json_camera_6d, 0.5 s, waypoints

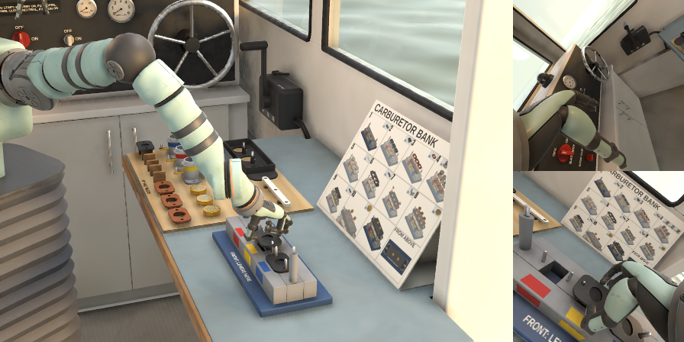R 23 141 1508, -5 83 56, 95 -14 30, 26, tips 13 13 91, 13 66 91, 5 38 53. L -669 -467 2152, 0 92 39, -63 30 -71, 81, tips 13 10 103, 18 -89 104, 3 -89 105. Base. Camera 786, 0 -92 -39
{"right": {"position": [0.023, 0.141, 1.508], "rotation": [-0.322, -0.542, 0.776, 0.945, -0.137, 0.296], "gripper": 0.026, "thumb": [0.013, 0.013, 0.091], "index": [0.013, 0.066, 0.091], "middle": [0.005, 0.038, 0.053]}, "left": {"position": [-0.669, -0.467, 2.152], "rotation": [0.775, 0.247, -0.581, -0.632, 0.302, -0.714], "gripper": 0.081, "thumb": [0.013, 0.010, 0.103], "index": [0.018, -0.089, 0.104], "middle": [0.003, -0.089, 0.105]}, "base": [0.000, 0.000, 0.000]}

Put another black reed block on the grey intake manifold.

{"right": {"position": [0.023, 0.154, 1.513], "rotation": [-0.320, -0.541, 0.777, 0.946, -0.136, 0.295], "gripper": 0.011, "thumb": [0.013, 0.019, 0.090], "index": [0.014, 0.059, 0.090], "middle": [0.005, 0.037, 0.054]}, "left": {"position": [-0.669, -0.467, 2.152], "rotation": [0.775, 0.246, -0.582, -0.632, 0.302, -0.714], "gripper": 0.081, "thumb": [0.013, 0.010, 0.103], "index": [0.018, -0.089, 0.104], "middle": [0.003, -0.089, 0.105]}, "base": [0.000, 0.000, 0.000]}
